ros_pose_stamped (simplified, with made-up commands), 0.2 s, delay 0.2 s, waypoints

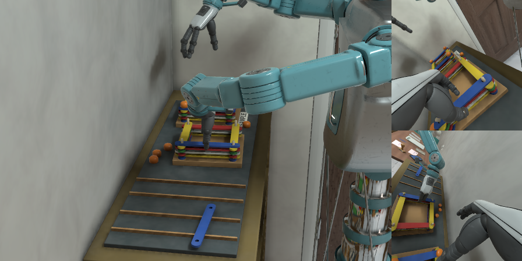R 524 -211 282, 1 0 -100, 64 77 0, 96, tips 15 -12 123, 21 106 124, 4 106 125. L 482 23 82, 0 0 -100, -1 100 0, 21, tips 15 -22 124, 15 -72 126, 6 -44 72. Base. Camera 317 1619 834, 11 -91 -41, -99 -12 -1
right_pose: {position: {x: 0.5241, y: -0.2106, z: 0.2816}, orientation: {x: 0.342, y: 0.940, z: 0.001, w: 0.002}}
right_gripper: {position: 0.0960}
right_thumb: {thumb_x: 0.0150, thumb_y: -0.0120, thumb_z: 0.1231}
right_index: {index_x: 0.0212, index_y: 0.1056, index_z: 0.1243}
right_middle: {middle_x: 0.0041, middle_y: 0.1063, middle_z: 0.1253}
left_pose: {position: {x: 0.4824, y: 0.0234, z: 0.0818}, orientation: {x: 0.006, y: -1.000, z: 0.001, w: 0.001}}
left_gripper: {position: 0.0209}
left_thumb: {thumb_x: 0.0152, thumb_y: -0.0219, thumb_z: 0.1243}
left_index: {index_x: 0.0152, index_y: -0.0716, index_z: 0.1257}
left_middle: {middle_x: 0.0064, middle_y: -0.0440, middle_z: 0.0718}
base: {forward: 0.0000, left: 0.0000, turn_left: 0.000}

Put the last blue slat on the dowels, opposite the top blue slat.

right_pose: {position: {x: 0.5240, y: -0.2106, z: 0.2822}, orientation: {x: 0.346, y: 0.938, z: 0.001, w: 0.002}}
left_pose: {position: {x: 0.4785, y: 0.0728, z: 0.1008}, orientation: {x: 0.106, y: -0.994, z: -0.002, w: -0.001}}
left_gripper: {position: 0.0211}
left_thumb: {thumb_x: 0.0153, thumb_y: -0.0213, thumb_z: 0.1244}
left_index: {index_x: 0.0151, index_y: -0.0714, index_z: 0.1257}
left_middle: {middle_x: 0.0059, middle_y: -0.0441, middle_z: 0.0737}
base: {forward: 0.0002, left: 0.0005, turn_left: 0.001}
